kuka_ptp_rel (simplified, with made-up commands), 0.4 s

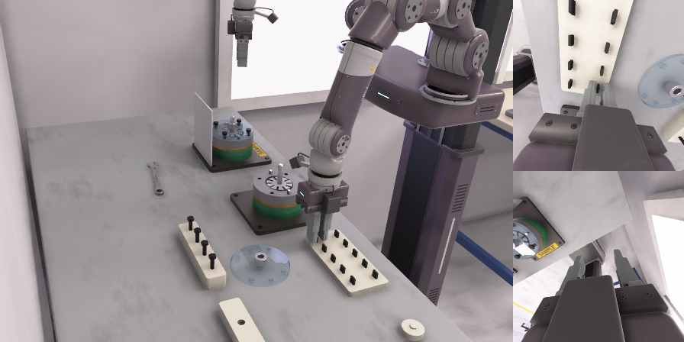R joints 33 16 19 111 0 33 -14, 348 -378 1053, 0 0 -100, -33 -94 0, 56. L joints 16 44 31 83 -1 21 75, 451 302 884, 0 1 -100, 100 0 0, 14. Torso joints 801. Base. Camera 978 1084 1527, -38 -79 -47, -91 41 6

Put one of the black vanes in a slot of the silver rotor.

R: PTP_REL {A1 -0.04, A2 0.04, A3 -0.01, A4 -0.05, A5 -0.02, A6 0.03, A7 0.06}
L: PTP_REL {A1 0.02, A2 0.17, A3 -0.12, A4 -0.20, A5 -0.06, A6 0.25, A7 0.04}
L: GRIP(0.2)
